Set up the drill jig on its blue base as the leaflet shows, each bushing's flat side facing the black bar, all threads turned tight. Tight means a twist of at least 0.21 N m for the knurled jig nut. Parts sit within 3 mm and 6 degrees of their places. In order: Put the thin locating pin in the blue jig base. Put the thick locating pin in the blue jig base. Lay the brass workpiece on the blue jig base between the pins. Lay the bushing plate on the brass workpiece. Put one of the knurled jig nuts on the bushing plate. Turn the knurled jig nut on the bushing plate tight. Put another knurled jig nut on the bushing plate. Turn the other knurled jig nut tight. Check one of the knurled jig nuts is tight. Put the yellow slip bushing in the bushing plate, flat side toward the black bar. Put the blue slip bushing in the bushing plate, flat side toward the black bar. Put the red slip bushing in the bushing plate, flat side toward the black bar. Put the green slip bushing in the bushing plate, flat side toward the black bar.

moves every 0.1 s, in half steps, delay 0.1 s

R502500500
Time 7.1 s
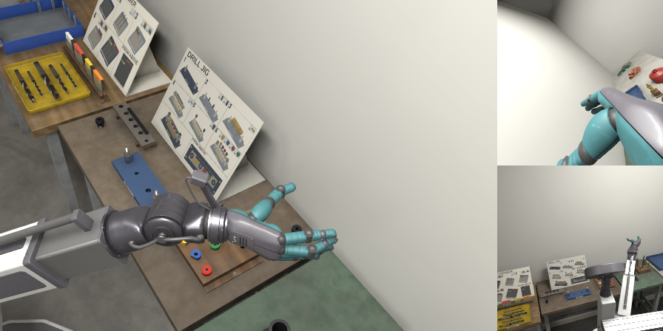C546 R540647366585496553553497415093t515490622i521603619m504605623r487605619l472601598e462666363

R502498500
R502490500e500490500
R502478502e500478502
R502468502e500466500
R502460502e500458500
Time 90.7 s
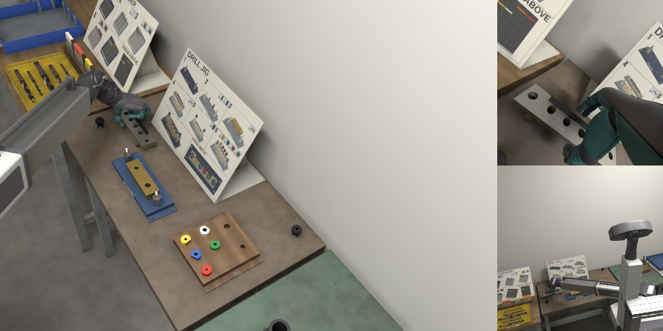C546 R426764543500600499582500557061t515509622i523585623m506585623r491531578l482532570e402707500

R502516500
R502510500t500502500m500498500
R502506500t500506500i500497500m500495500
Rt500509500i500493500m500491500
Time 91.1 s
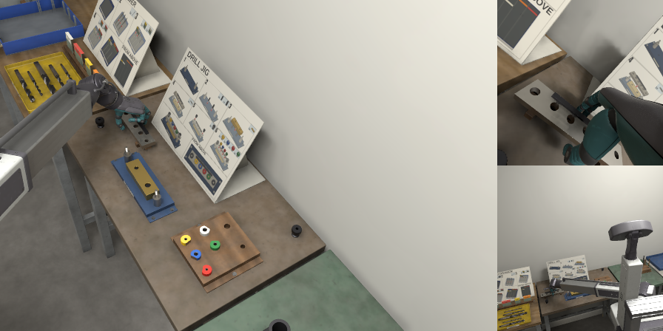C546 R426766543500600499582500557058t515511622i523585623m506583623r491531578l482532570e402710500

Rt500511500i500491500m500490500
Ri500491500m500489500
R502500498t500499500i500496500m500500499
Rt500506498i500499500m500493498r500499498l500500499
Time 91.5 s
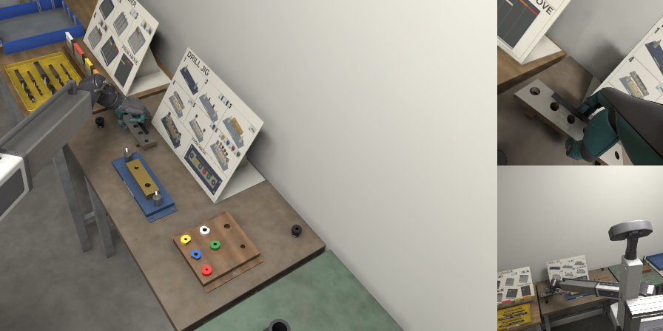C546 R426766543500600499582500557045t515517623i524578623m506578624r491531578l482532570e402710500

Rt501520494i499493499m500486495r500499496l501499497
Rt503530490i498486498m499480494l501499496
R502496498r500499496l502499496
R502476498t503532489i499482497m499476493r500499496l502500496
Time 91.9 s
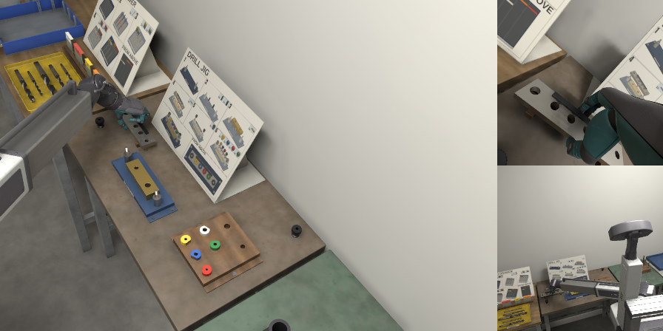C546 R426766543500600499582500558042t515520622i523577623m506577623r491530575l483531566e402710500

R503452491r500499496l501500496
R509428466t503533488r500499496l501499496
R514410435m500479493r500499496l500499496
R522418406t501534487r500499496
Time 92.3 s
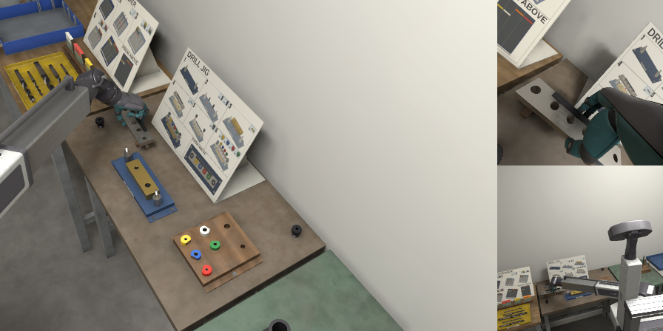C546 R427755536500600499582501557042t517518622i524576623m506575624r492529570l484530560e403700493

R525432391r500499496l500500498
R532452380r500500496l500501498
R538462379
R542472378r500500497
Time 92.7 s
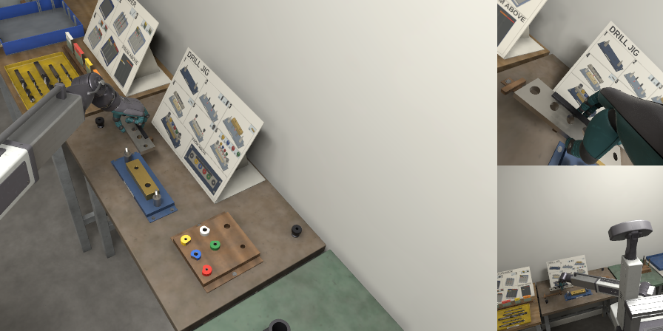C546 R433745513500600500582500558042t516519622i524576623m507575624r492529566l483531557e407691469

R544480378
R542490382r500500497
R540498391
R533508416
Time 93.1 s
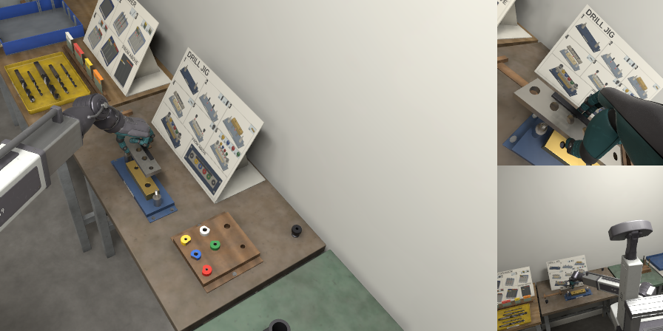C546 R441744488500600500582500558042t516519622i524576623m507575624r492528565l483531556e413690445

R522514444
R510510474
R505500491
hold
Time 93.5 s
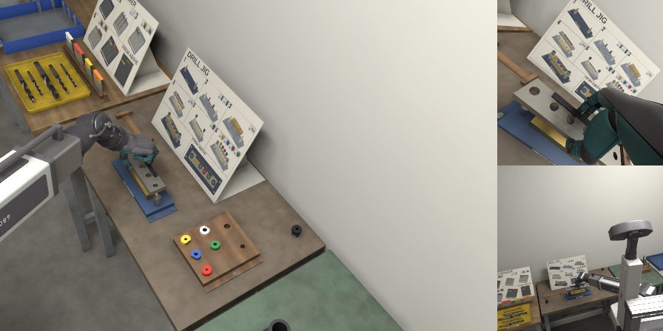C546 R444747481500600499582501557042t515519622i524576623m507575624r492528564l483531556e415692439

hold
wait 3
R502496500498500500500
R502502500494500499500
R502504500
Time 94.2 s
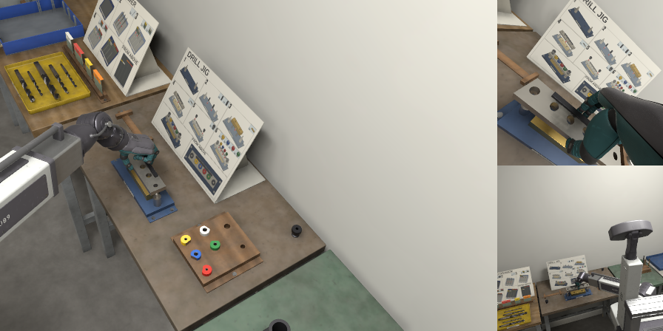C546 R444748481500600497582502557042t515519622i524576623m507575624r492528564l483531556e415693440

R502504498
R502502498
R502504498
R502504500
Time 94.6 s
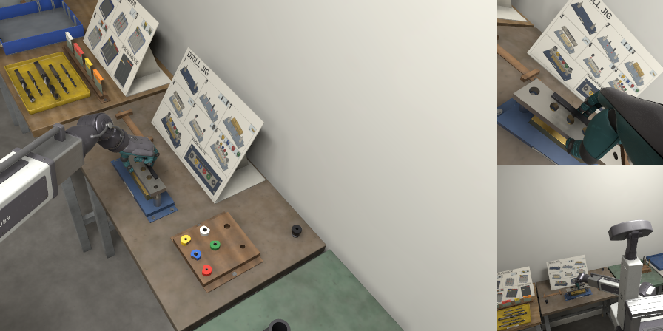C546 R444751481500600496582502557042t515519622i524576623m507575624r492528564l483531556e415694440

R502504500
R502502500t504534487m498478492
R502502498
R500502498
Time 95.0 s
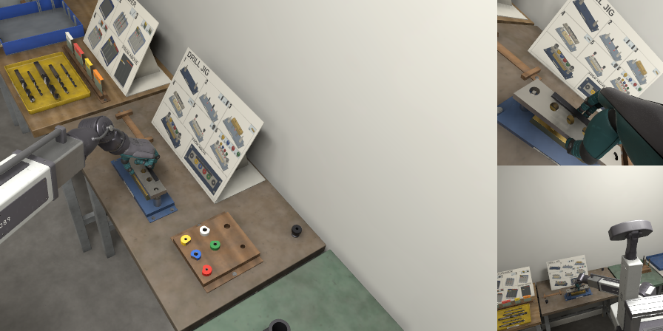C546 R444753481500600496582502557042t517519622i524576623m505575624r492528564l483531556e415696440

R500504498
R500504498
R502504498
R502508498
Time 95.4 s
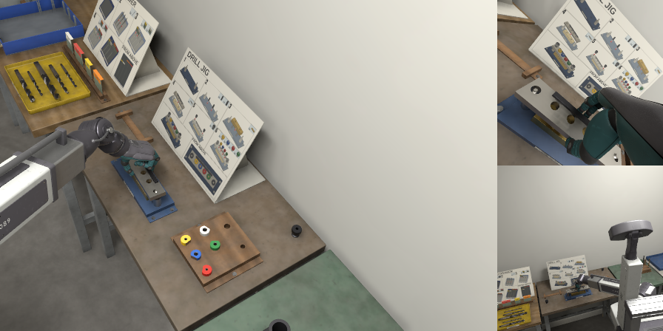C546 R444754481500600497582502558042t516519622i524576623m505575624r492528564l483531556e415698440

R502512498
R502492500t502533488
hold
hold
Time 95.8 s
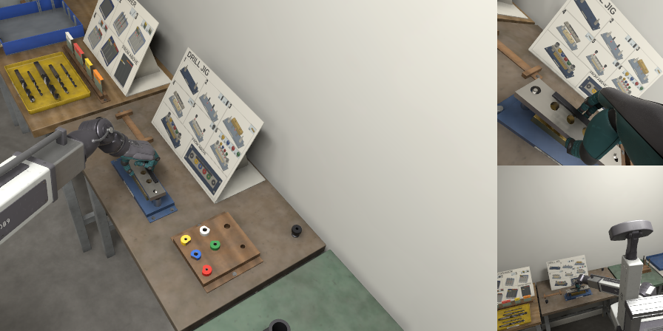C546 R444754481500600496582502558042t516518622i524576623m505575623r492528564l483531556e415697441

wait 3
R502492498
R502488498t501534488i499484498
R502486498
R500484498
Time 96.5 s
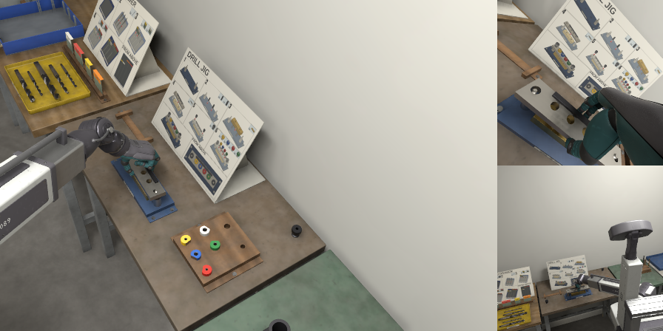C546 R444754481500600496582502557042t516518622i524576623m505575624r492528564l483531556e415697440

hold
hold
hold
hold
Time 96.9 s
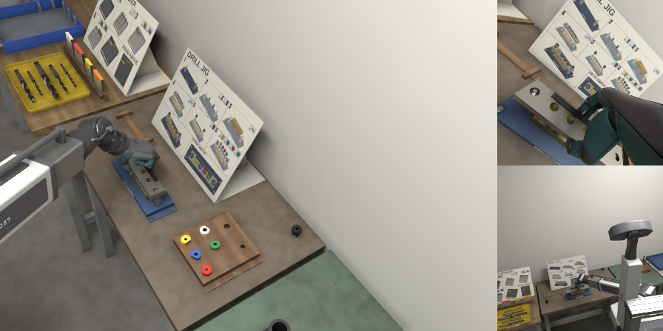C546 R444753481500600496582502557042t515518622i524575623m505575624r492528564l483531556e415696440

hold
hold
hold
R502490498
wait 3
R502494500502500500500
R502498500504498501500
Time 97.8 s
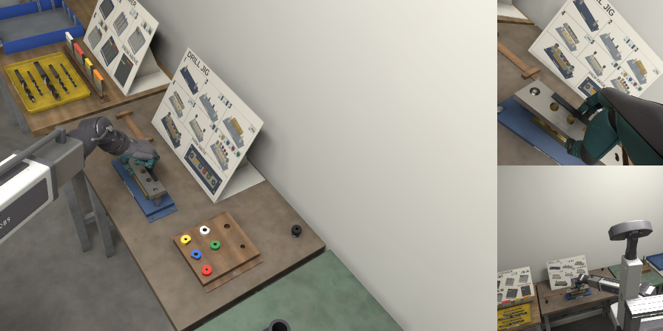C546 R444753481500600496582502557042t515518622i524575623m505575624r492528564l483531556e415696440

R504500499507498503500
R504502497
R502502498
R500502498
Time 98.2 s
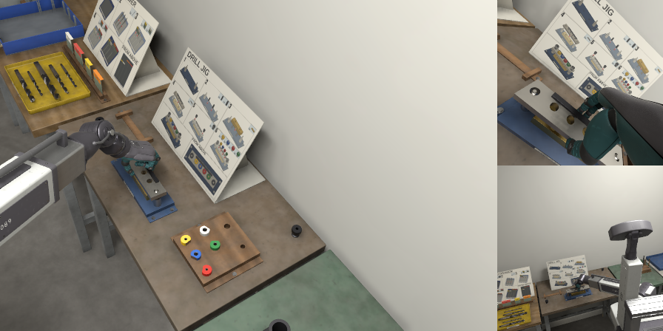C546 R444755481499600500581501558042t515518622i524575623m505575624r492528564l483531556e416698439

R500502500
R502502500
R502502500
R502500498
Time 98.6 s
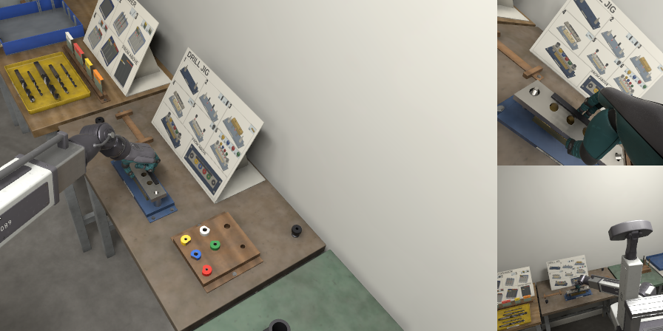C546 R444757481499600500581501558042t515518622i524575623m505575624r492528564l483531556e416700439

R502498498
R502496498
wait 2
R502502500t500518496i499492499m501489497r500500499
R502500500t500501500i500501500m500501500r500500501l500500501
Rt500499500r499500500l500500499
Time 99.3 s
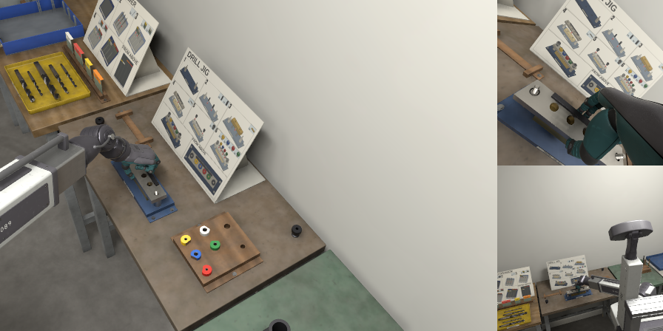C546 R444758481499600500581501558043t515517622i523576623m506575623r492528565l483531556e416701439

R502496500i500501500r500500499l500500499
R502478498m500501500r500500499l501500500
R500456500500498500500t500500499i500501500m500501500l500500501
R490438514500488500500t500496500i500504500m500505500r500500501
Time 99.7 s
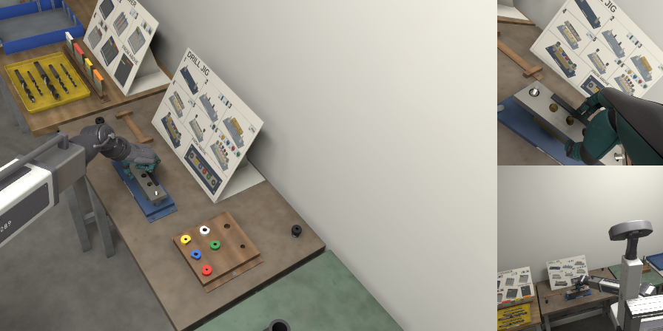C546 R444755481499600500581501558047t515516622i523577623m505577624r492528565l483531556e415697439

R477434532500478500500t500502500i500497500m501497499r499503513l499501515
R459440559500464500500i500497500
R442452582500450500500i500498500
R432468596500442500500t500503500i500498500
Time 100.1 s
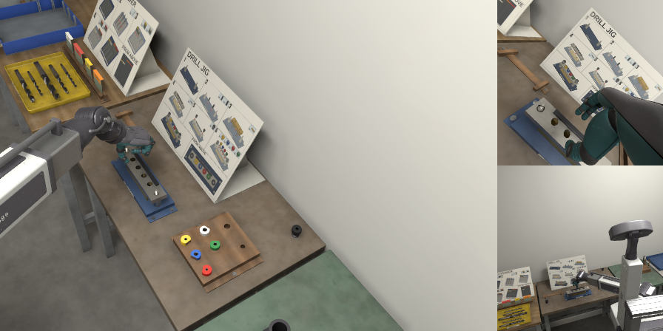C546 R436741492500600499564501577043t515517622i523576623m506575623r491531578l482532569e413687445

R429482600502440502500t500503500m500499500
R429494600502438502500
R427502601502438502500i500498500m500498500
R427512601502440502500t500501500i500499500m500499500
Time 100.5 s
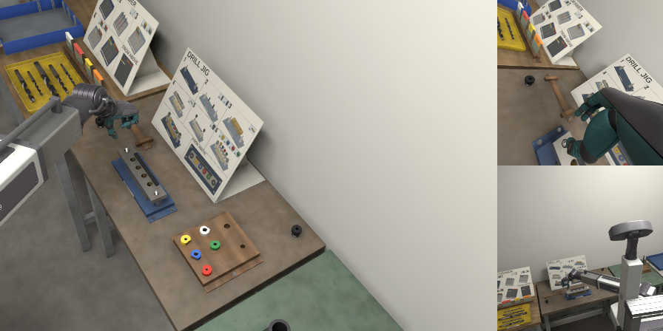C546 R422739511501600499531501595039t515520622i523574623m506574623r491531578l482532570e410685462

R429522600502444502500m500501500
R428534598500448502500i500501500m500501500
R431544592500452502500
R440558580502462502500
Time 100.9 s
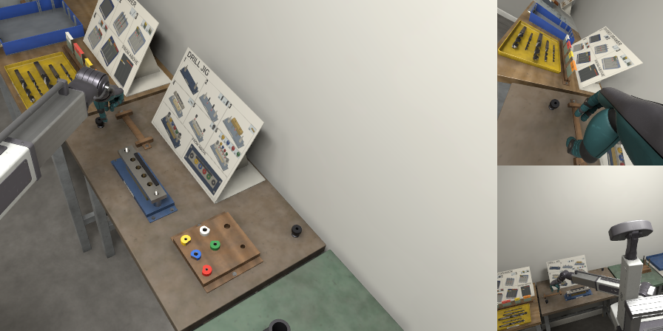C546 R407744531501600499493501600039t515520622i523574623m506574623r491531578l482532570e407691482

R452570568502472502500
R467568546502484502500
R484554525
R495530509
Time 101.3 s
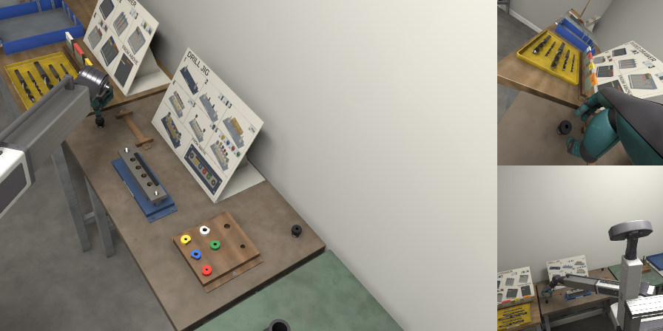C546 R398758544501600500475500597039t515521622i523574623m506574623r491532578l482532570e404702494

R500512502
hold
hold
hold
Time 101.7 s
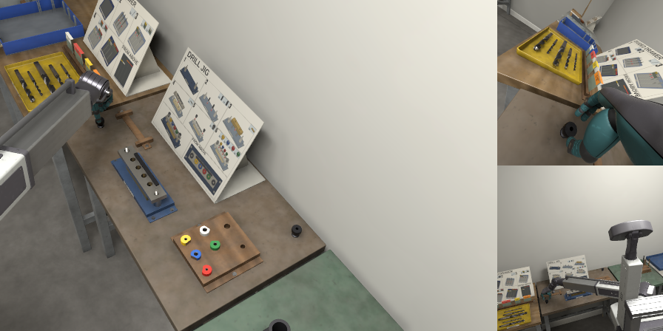C546 R398760545500600500476500597039t515521622i523574623m506574623r491532578l482532570e404704494

R502510500
R502520500
R502526502
R502524502
R502518500
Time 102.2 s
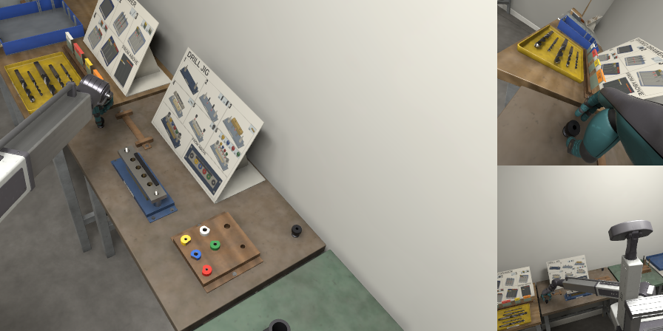C546 R398764545500600500476500597039t515521622i523574623m506574623r491532578l482532570e404708494

R502512498498500500500t500502500i500496500m500499500
Rt500505500i500492500m500495500
R504502499t500508500i500492500m500492500
Rt500510500i500492499m500490500
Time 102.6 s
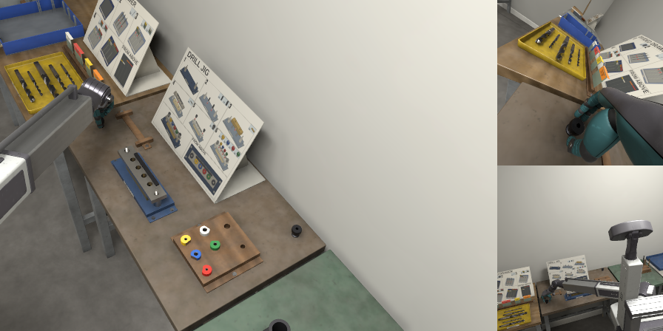C546 R398766545500600499476501597031t515524622i524569623m506571623r491532578l482532570e404709495

R502500500t500501500i500496500m500500499
Rt500506498i499494499m500500499r500499497l501500499
Rt501513495i499491498m500496498r500499496l501499497
Rt502514495m500495498l502499496
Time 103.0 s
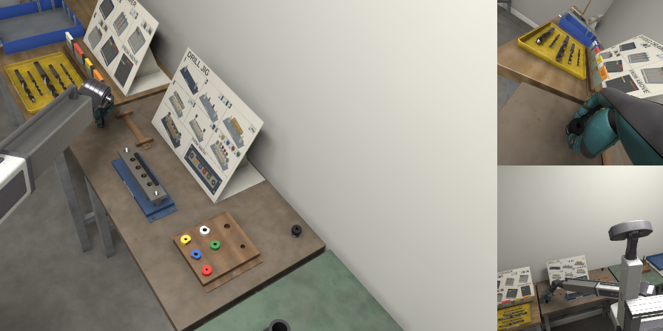C546 R398766545500600499476501597025t515527622i524566623m506568622r491531577l482532569e404710495

Rt502512497m500495499r500499496l502500496
R502496500i499491498r500499496l502500496
R504478497500498500500r500499496l501499496
R509454493500492500500t502512496i498491498r500499496l501499496
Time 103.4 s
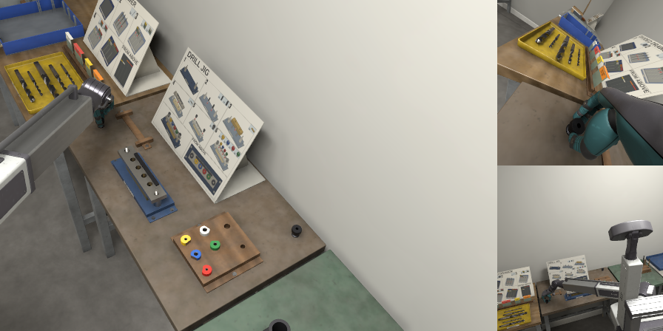C546 R398765545500600499475501597023t515528622i525565623m506566622r491530573l484531563e404708495

R522432474500476500500t503513496m500495498r500499496l500500496
R538420456500456500500t503514496i498490498r500499496
R551422435500436502500t503516495i498489498m499494498r500499496l500500498
R559426422500420502500t503518494i498488497m499493497r500500496l500501498
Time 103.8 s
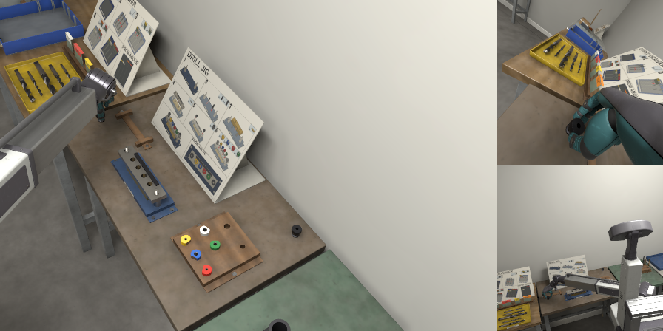C546 R403752538501600500455501589023t515528622i524565623m507566622r491529569l483530559e415695490

R563438413500412502500r500500496
R565450409498410500500m500493498r500500496
R567464409498410500500m500494498
R569474408498410500500
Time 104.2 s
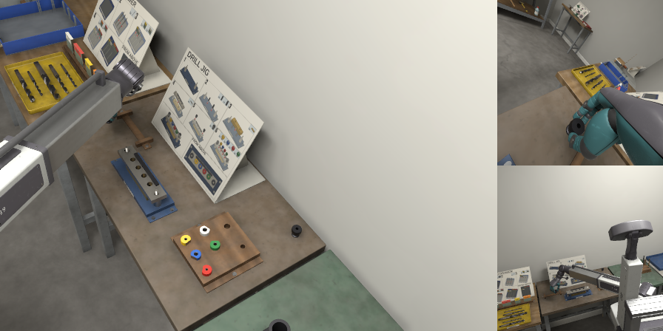C546 R416740518501600501408501540023t515528622i524565623m506566622r492528565l483531556e434686487

R570494414498418502500
R563512423496428501500
R546530446496452501500
R528536469498474500500
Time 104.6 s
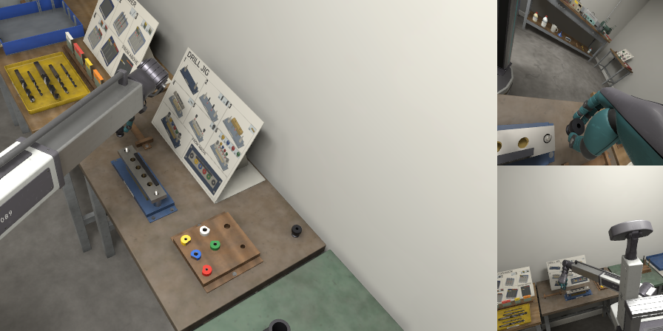C546 R428741503500600501400500492023t515528622i524565623m506566622r492528565l483531556e445688486

R514526486498490500500
hold
hold
hold
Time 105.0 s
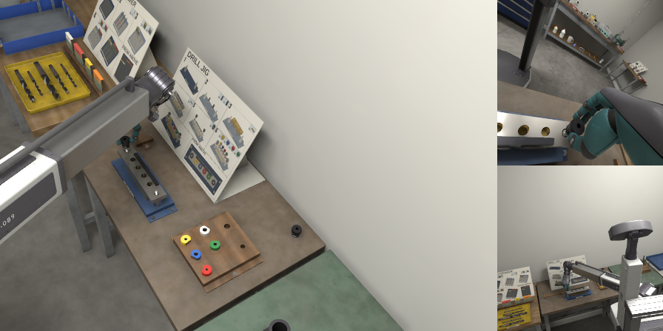C546 R429745501500600500401500488023t515528622i524565623m506566622r492528565l483531556e446691486

hold
R502500500
R502506500
R504510497
R504510497500498502500
R502510500
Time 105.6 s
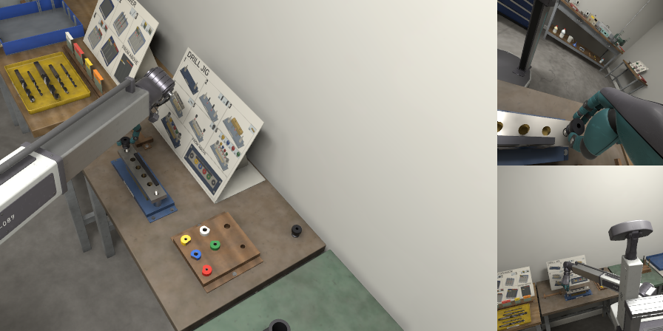C546 R430746501500600500401500487023t515528622i524565623m506566622r492528565l483531556e446693486

R502510500500500500500
R502510498
R502510498
R502508500
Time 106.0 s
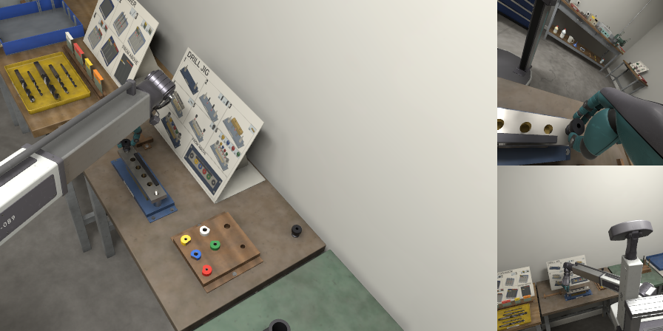C546 R430749501500600500401500487022t515528622i524565623m506566622r492528565l483531556e446695486

R502504500
R502498498
hold
hold
hold
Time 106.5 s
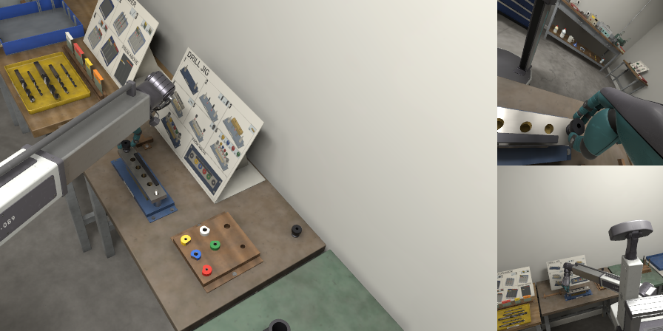C546 R429749501500600500401500487022t515528622i524565623m506566622r492528565l483531556e446695486

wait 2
R502500500500530500500t502517495r500501498
R504500499500562500500
R504500499500594500500t502515495i498489498m500495498
R502500500500610500500r500500498
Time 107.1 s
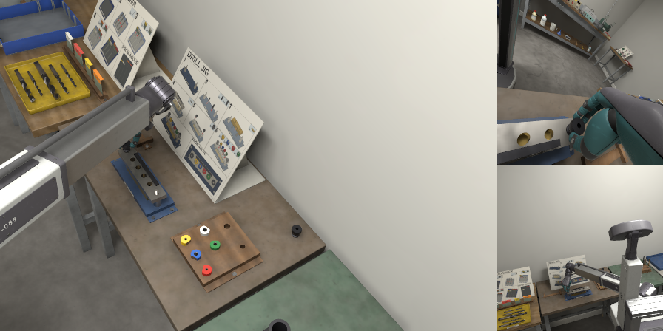C546 R430749501500600499403500525022t514528622i524565623m506566622r492529564l483531556e447695476

R502500500500620500500
R504500499502622498500
R504500497502624498500
R504500497502622498500
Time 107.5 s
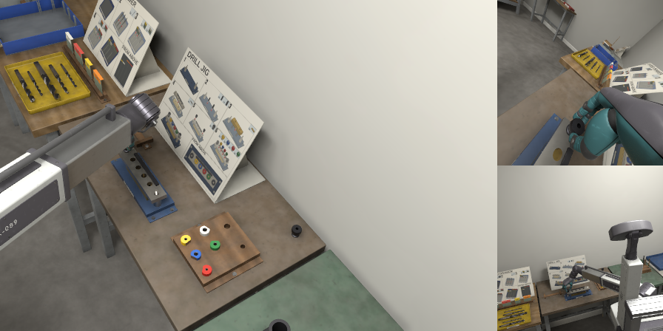C546 R429749501500600498456501590022t514528622i524564623m506566622r492529564l483531556e435694457

R504500497502616498500
R504500497502608498500t505514496
R504500497502608498500
R502500498500606498500
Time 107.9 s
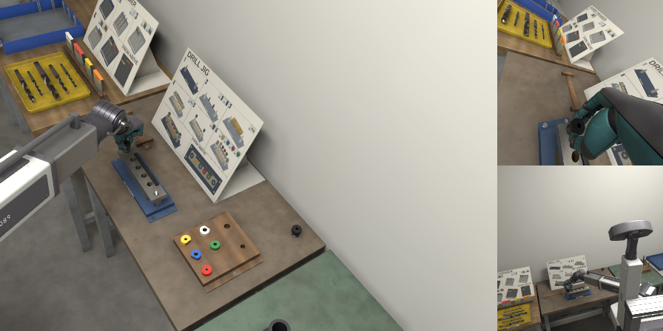C546 R430749501499600499534502594022t515528622i524565623m506566622r492529564l483531556e416694451

R502500498500608498500
R502500498499614496500
R502500498497620496500
R502500498498624498500
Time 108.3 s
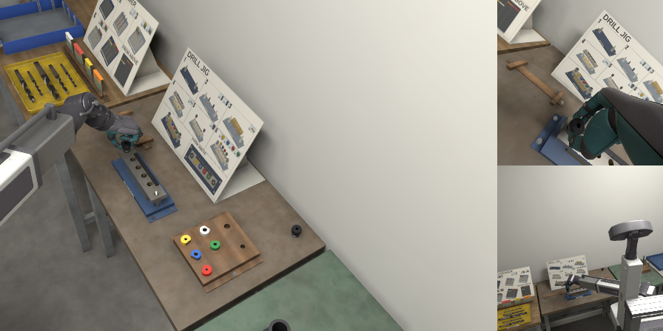C546 R430749501499600500591501541022t516528622i524565623m506565622r492529564l483531556e402694462

R500500498498624498500
R500500500498622498500
R500500500496622499500t501515495m500496499
R502500500496620501500
